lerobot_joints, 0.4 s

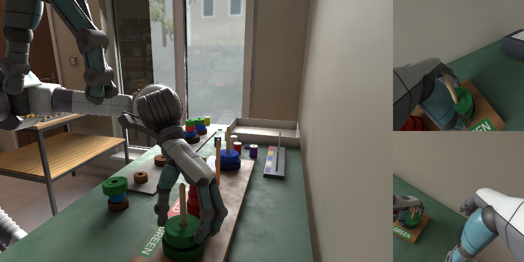R joints 136 46 -61 97 73 -101 45, 785 -230 1214, 0 0 -100, 100 0 0, 119, tips 21 -14 152, 30 130 154, 6 130 155. L joints 118 26 -75 88 63 -65 59, 882 -79 925, -6 -32 -94, -98 18 0, 69, tips 21 -12 153, 30 -101 155, 6 -103 155. Torso joints 291. Base. Camera 1054 -468 1246, -32 90 -29, 94 33 -1
{"right_j1.pos": 135.8, "right_j2.pos": 45.8, "right_j3.pos": -61.1, "right_j4.pos": 96.6, "right_j5.pos": 72.6, "right_j6.pos": -100.7, "right_j7.pos": 44.6, "right_grip.pos": 100, "right_thumb_x.pos": 21.3, "right_thumb_y.pos": -13.6, "right_thumb_z.pos": 151.9, "right_index_x.pos": 29.9, "right_index_y.pos": 129.6, "right_index_z.pos": 153.6, "right_middle_x.pos": 5.8, "right_middle_y.pos": 130.3, "right_middle_z.pos": 154.5, "left_j1.pos": 117.5, "left_j2.pos": 26.2, "left_j3.pos": -74.6, "left_j4.pos": 88.3, "left_j5.pos": 63.3, "left_j6.pos": -64.7, "left_j7.pos": 58.9, "left_grip.pos": 58, "left_thumb_x.pos": 21.4, "left_thumb_y.pos": -12.4, "left_thumb_z.pos": 153.2, "left_index_x.pos": 29.7, "left_index_y.pos": -101.0, "left_index_z.pos": 154.6, "left_middle_x.pos": 5.6, "left_middle_y.pos": -102.7, "left_middle_z.pos": 154.6, "t1.pos": 291.0, "forward.pos": 0.0, "left.pos": 0.0, "turn_left.pos": 0.0}

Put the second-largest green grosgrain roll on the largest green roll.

{"right_j1.pos": 135.9, "right_j2.pos": 45.7, "right_j3.pos": -61.1, "right_j4.pos": 96.6, "right_j5.pos": 72.6, "right_j6.pos": -100.7, "right_j7.pos": 44.6, "right_grip.pos": 100, "right_thumb_x.pos": 21.2, "right_thumb_y.pos": -13.5, "right_thumb_z.pos": 151.9, "right_index_x.pos": 30.0, "right_index_y.pos": 129.5, "right_index_z.pos": 153.6, "right_middle_x.pos": 5.7, "right_middle_y.pos": 130.2, "right_middle_z.pos": 154.5, "left_j1.pos": 117.2, "left_j2.pos": 26.3, "left_j3.pos": -74.6, "left_j4.pos": 88.3, "left_j5.pos": 63.0, "left_j6.pos": -64.5, "left_j7.pos": 59.0, "left_grip.pos": 60, "left_thumb_x.pos": 21.8, "left_thumb_y.pos": -10.8, "left_thumb_z.pos": 153.2, "left_index_x.pos": 29.7, "left_index_y.pos": -102.6, "left_index_z.pos": 154.7, "left_middle_x.pos": 5.5, "left_middle_y.pos": -104.1, "left_middle_z.pos": 154.6, "t1.pos": 291.0, "forward.pos": 0.0, "left.pos": -0.1, "turn_left.pos": 0.0}
